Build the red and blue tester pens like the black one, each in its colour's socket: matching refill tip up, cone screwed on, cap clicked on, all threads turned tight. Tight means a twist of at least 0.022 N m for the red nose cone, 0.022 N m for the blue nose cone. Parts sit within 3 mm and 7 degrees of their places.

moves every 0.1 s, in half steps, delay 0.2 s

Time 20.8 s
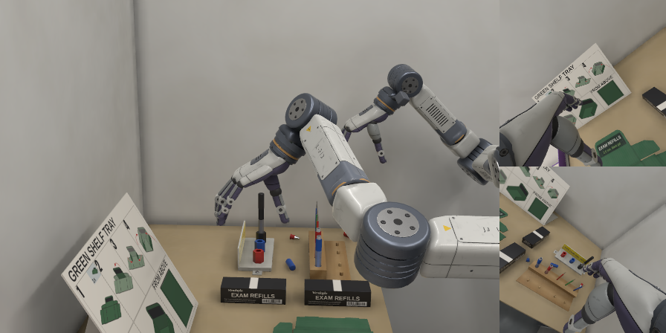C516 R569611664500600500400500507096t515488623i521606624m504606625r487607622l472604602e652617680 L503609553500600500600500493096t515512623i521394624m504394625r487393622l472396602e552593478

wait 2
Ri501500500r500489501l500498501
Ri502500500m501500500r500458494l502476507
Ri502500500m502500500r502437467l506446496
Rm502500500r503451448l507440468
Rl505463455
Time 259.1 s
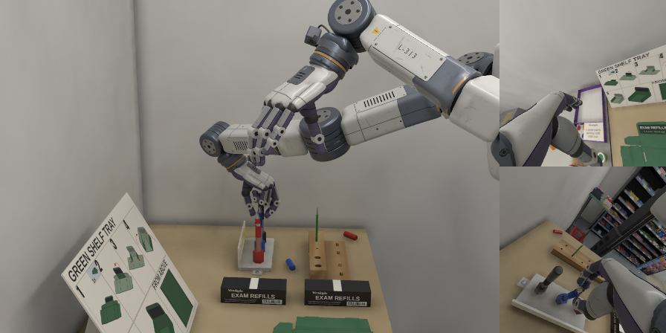C516 R507647668501600500599499487023t515528624i524568625m506566625r490540562l479539556e542585619 L516566508500600500592500540096t515512623i521394624m504394625r487393622l472396602e595549464

Rt500501500r500500502l500500502
hold
hold
R498496501500492500500l501500501
R498488501500484500500t500499500i500501500m500501500e497494480
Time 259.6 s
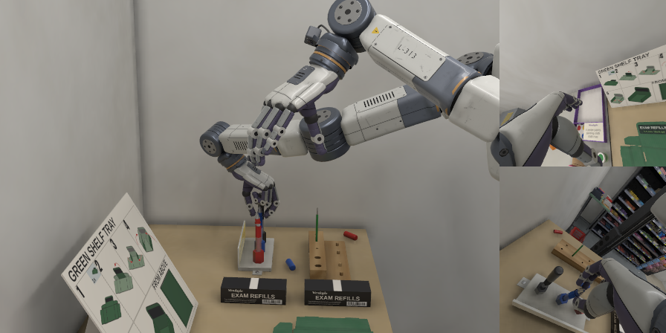C516 R507647668500600500599500487021t515529624i524565625m507565625r490541566l478539559e542585619 L516566508500600500592500540096t515512623i521394624m504394625r487393622l472396602e595549464

R500476500500468500500e494486453
R499464498500452500500t500498500i500502500m500502500e495488434
R501458496500432500500e504502411
R500458494500418500500e516518401
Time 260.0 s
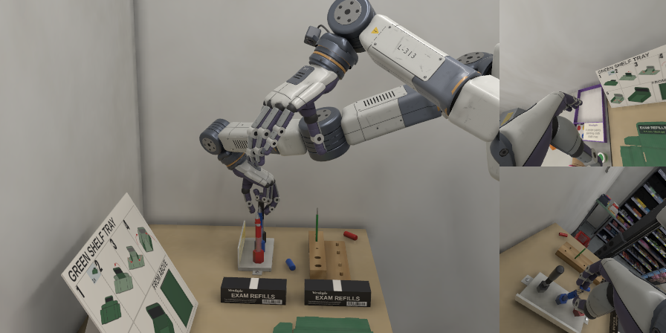C516 R506645668500600500600500501022t515528624i524565625m507566625r490541566l479539560e542584616 L516566508500600500592500540096t515512623i521394624m504394625r487393622l472396602e595549464

R501470491502406499500e527530392
R500482489502400499500
R500492487502398499500
R500496489501400497500e558562424
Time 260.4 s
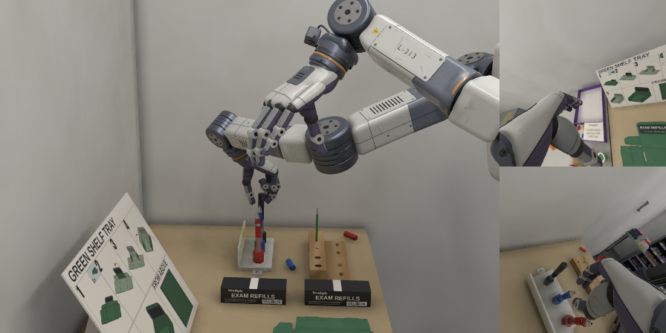C516 R506638667500600500585500552025t515527624i524567625m507567626r490541566l479539560e544586598 L516566508500600500592500540096t515512623i521394624m504394625r487393622l472396602e595549464

R500496489501400497500e572590453
R500496489501400497500e584610485
R498496488500398500500e591616512
R498498488500398500500e591614542
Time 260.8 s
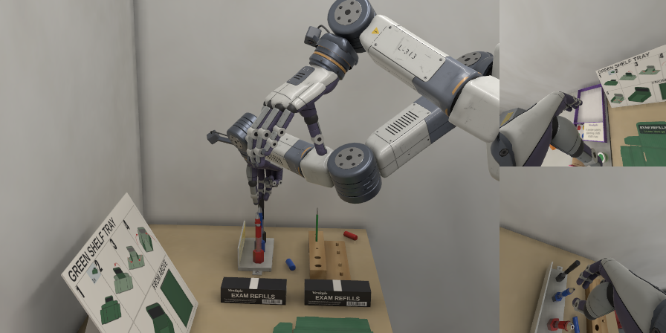C516 R507637665500600500536500593025t515527624i524567625m507567626r490541566l479539560e554597583 L516566507500600500592500540096t515512623i521394624m504394625r487393622l472396602e595549464

R498498488500396500500e592610573
R500498487500398500500e586596592
R499498490498398501500e582580617
R499498490497398499500e581566643
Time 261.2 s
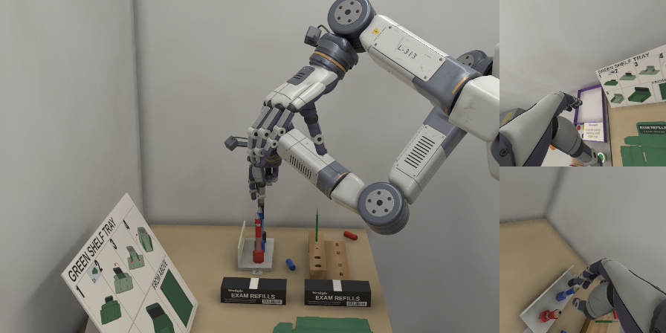C516 R506636663500600501471499596025t515527624i524567625m507567626r490541566l479539560e571618589 L516566508500600500592500540096t515512623i521394624m504394625r487393622l472396602e595549464

R499500492497398499500e581548668
R501502491499398498500e569526652
R501502491497398499500
R501500491497398499500
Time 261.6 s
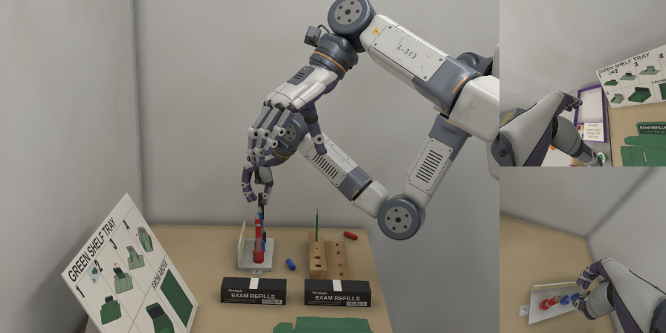C516 R506636660500600501418500558025t515527624i524567625m507567626r490541566l479539560e587631614 L516566508500600500592500540096t515512623i521394624m504394625r487393622l472396602e595549464

R500500494497400499500
R500502494497400499500
R499502496497400499500
R499502496497400499500e476464570
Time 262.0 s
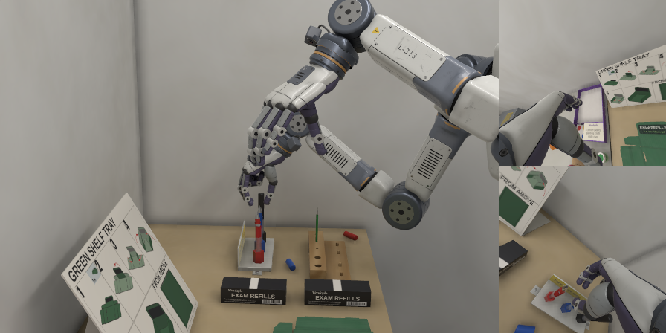C516 R506636657501600502400501495025t515527624i524567625m507567626r490541566l479539560e593631633 L516566507500600500592500540096t515512623i521394624m504394625r487393622l472396602e595549464

R499502496497400499500
R498502494497400499500e466448572
R497502492498398501500e472430595
R497502492498398501500e475412607
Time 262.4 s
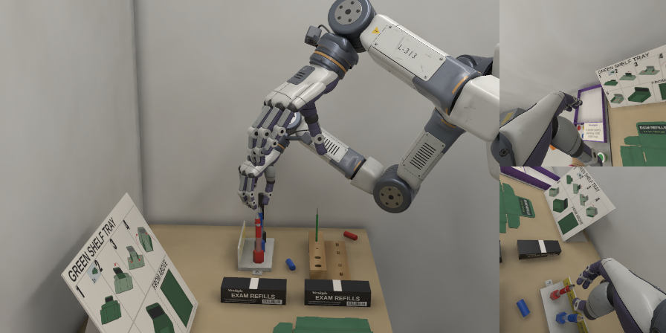C516 R506637656500600501424501435025t515527624i524567625m507567626r490541566l479539560e590625647 L516566508500600500592500540096t515512623i521394624m504394625r487393622l472396602e595549464

R500504494497398499500e467396603
R501504496499400498500e451388581
R500502494499402498500e439392554
R498502494500402500500e430402525
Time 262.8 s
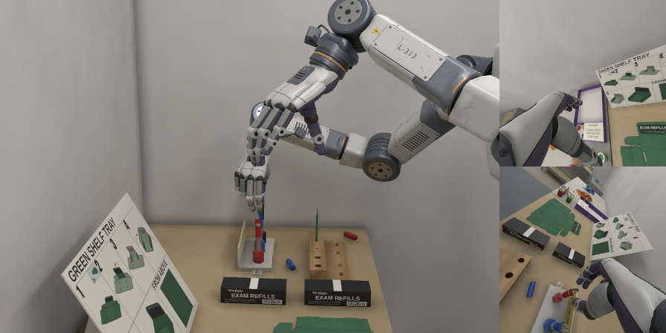C516 R506637654500600501481501402025t515527624i524567625m507567626r490541566l479539560e585610665 L516566508500600500592500540096t515512623i521394624m504394625r487393622l472396602e595549464

R498506494497412499500e433422503
R499512496497426499500e443444489
R500526500500452500500e462474484
R501538502500474500500e481498483
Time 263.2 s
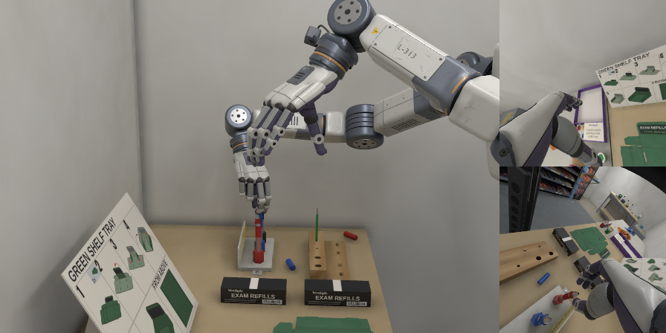C516 R505638652500600500540500408025t515527624i524567625m507567626r490541566l479539560e573592671 L516566507500600500592500540096t515512623i521394624m504394625r487393622l472396602e595549464

R502540499
R500532500
R500518500
hold
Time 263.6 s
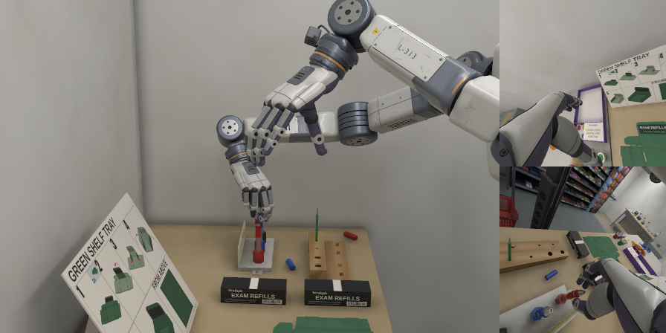C516 R506645652500600500554500416025t515527624i524567625m507567626r490541566l479539560e568589668 L516566508500600500592500540096t515512623i521394624m504394625r487393622l472396602e595550464

hold
hold
hold
hold
hold
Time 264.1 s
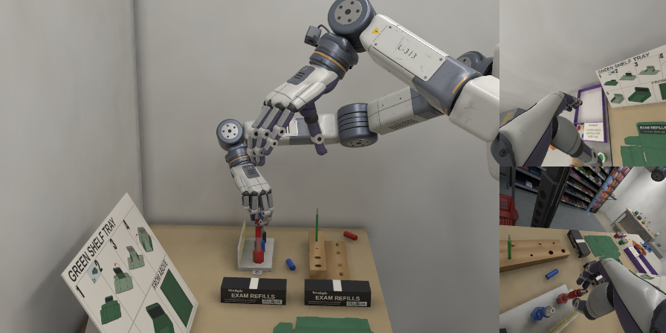C516 R506646652500600500554500416025t515527624i524567625m507567626r490541566l479539560e568590668 L516566508500600500592500540096t515512623i521394624m504394625r487393622l472396602e595549464

R499496496t500501500i500499500m500499500
R500494494t500506500i500495500m500494500
hold
Rt500505500i499495500m500494500
Rt500505500i499495500m500494500
Rt500504500i500495500m500494500
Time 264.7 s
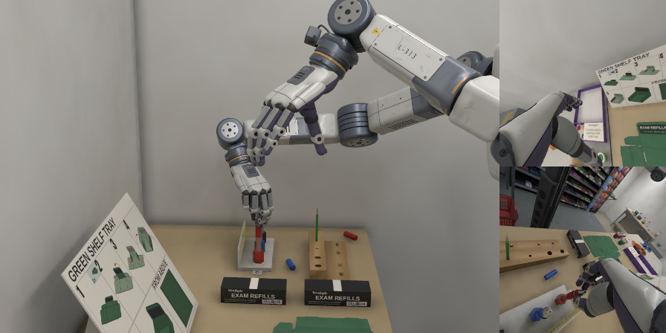C516 R506645651500600500554500416015t515532624i524562625m507562626r490541566l479539560e568590668 L516566508500600500592500540096t515512623i521394624m504394625r487393622l472396602e595549464

Rt500505500i500495500m500494500
Rt499500500i500494500m500499499
hold
Rt500507498i500498499m499496498l500500499
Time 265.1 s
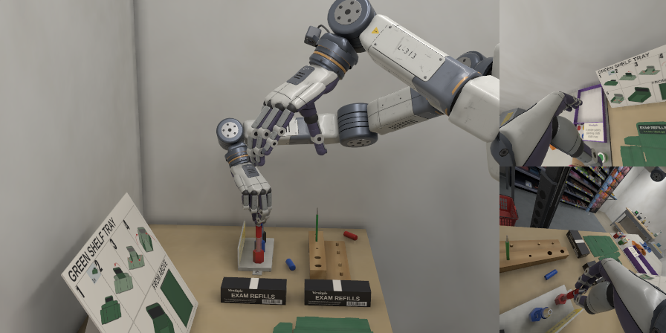C516 R505645652500600500554500416007t515535625i524557626m507556626r490541566l479539560e568590668 L516566508500600500592500540096t515512623i521394624m504394625r487393622l472396602e595549464

Rt502513496i499499498m499494498r500500497l500500497
R500502500500506500500t502510497m500495499
R500504500500534500500i499497498m500495498r500500497l501500497
R501504502501566502500t500508498i499495499r500500497l501500498
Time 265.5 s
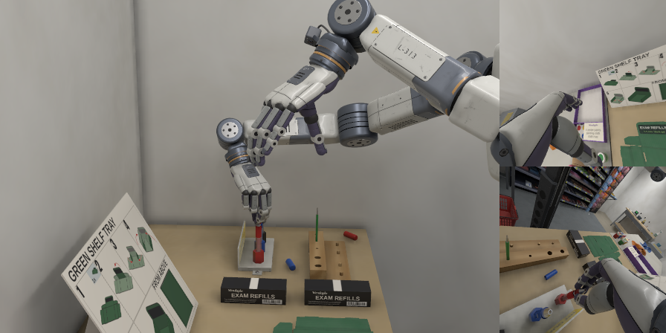C516 R505645652500600500554500416005t515537624i524556625m506556626r490541564l479539558e568590668 L516566508500600500592500540096t515512623i521394624m504394625r487393622l472396602e595549464

R503506501501594502500l501500498
R503506501501606502500t500510497i499494498m500494497r500500497l500500498
R504506499498612501500t500512496l500500498
R504504499498614501500r500500497l500500498
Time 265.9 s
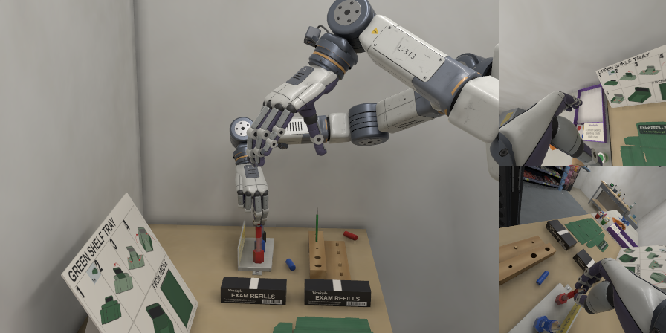C516 R505646652500600501514501401005t516536625i524556626m506555625r490540561l479539555e576591674 L516566508500600500592500540096t515512623i521394624m504394625r487393622l472396602e595549464

R504504499498614501500l500501498
R504504499500612500500t501513496r499501498
R504504499500608500500e577528508
R502504499500608500500e568572478
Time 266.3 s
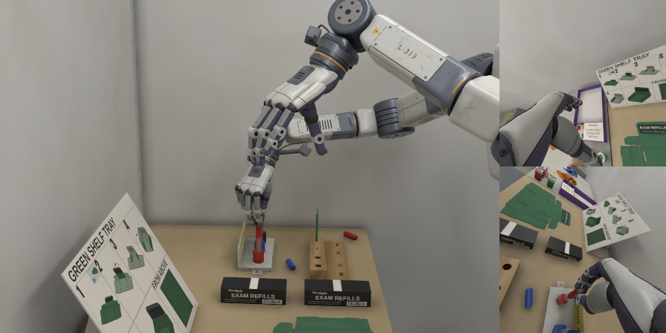C516 R506646652500600500444501417004t515536625i524556625m507555625r491540558l479540552e594589685 L516566508500600500592500540096t515512623i521394624m504394625r487393622l472396602e595549464

R500504500499610503500r500501499l500501499e553592458
R499504498501614502500
R499504496500616500500
R499502496500612500500i498494498m499494498r500502499
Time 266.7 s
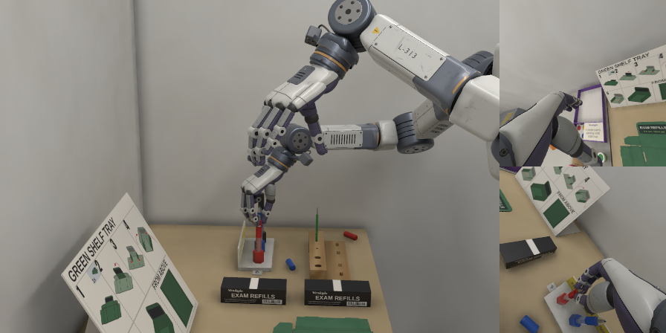C516 R506646652500600500404500472005t515536625i524556625m507555625r490542557l478541552e607599683 L516566508500600500592500540096t515512623i521394624m504394625r487393622l472396602e595549464

R499502496500600500500t501510497i498495499m499495499r500501499
R499502496502566499500t500504499i500498499m500498499r499500500
R499502498502534499500t500499500i500501500m501501500r500499501
Rt500497500i500503500m501503500
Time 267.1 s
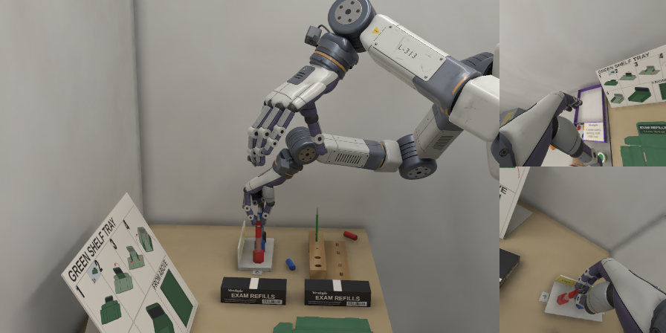C516 R506647651500600500408500539004t515536625i524556626m506555626r490543556l478541551e606612673 L516566508500600500592500540096t515512623i521394624m504394625r487393622l472396602e595549464

Rt500495500i500505500m500505500
Rt500492500i500509500m500510500r500499504l501498502
Rt500494500i500507500m500509499l500498505
Rt500497500i500504500m500505500l500498505
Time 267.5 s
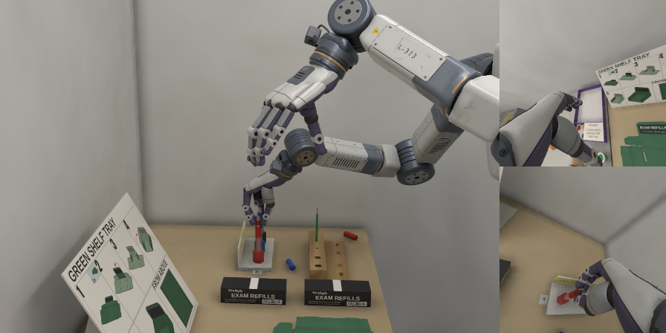C516 R506647651500600500411500546013t515532625i524560625m507560626r490542557l478541551e604615670 L516566508500600500592500540096t515512623i521394624m504394625r487393622l472396602e595549464

Rm499500500r500498503l500500502
R500500500m500499500r500498503l501500502
Rm500499500r500499503
Rl501499502
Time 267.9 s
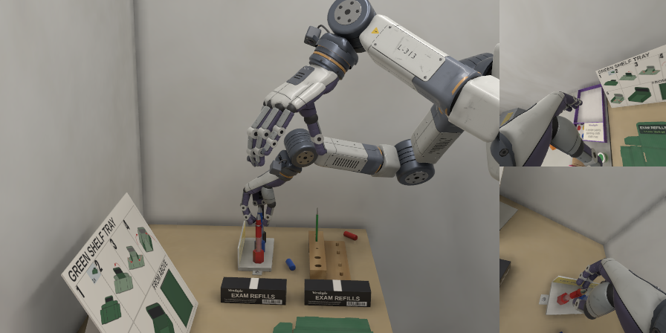C516 R506647651500600501411500546023t515528625i524566625m506566625r490540562l478539556e604615669 L516566508500600500592500540096t515512623i521394624m504394625r487393622l472396602e595549464

Rr500500502l500500502
Rr500501502
hold
Rl500500501
R500500500500484500500t500501500i499498500m500499500
R502498499500454500500
R503498501499420498500t500501500i500499500
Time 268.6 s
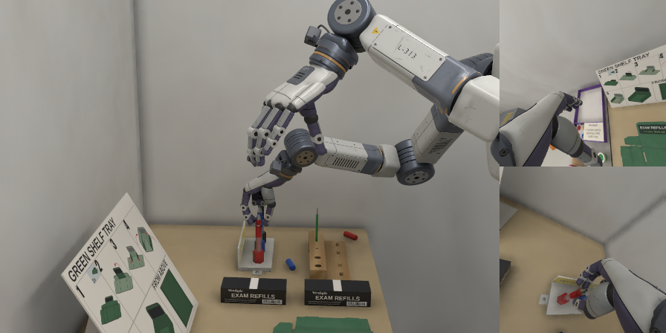C516 R506647651500600501411500546023t515528625i524566625m506565625r490540566l478539559e604615669 L516566508500600500592500540096t515512623i521394624m504394625r487393622l472396602e595549464

R503498503499394498500
R501498504498384501500
R499498503498386501500e484424550
R496498501498392501500
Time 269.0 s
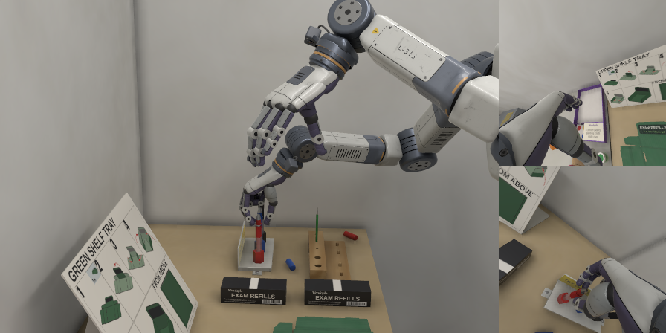C516 R506647651501600501400501504021t515529625i524564625m506565625r490540566l478539560e608606678 L516566508500600500592500540096t515512623i521394624m504394625r487393622l472396602e595549464

R496498501498394501500
R498498501498394501500
R498500501498390501500e420488480
R498500501499386498500
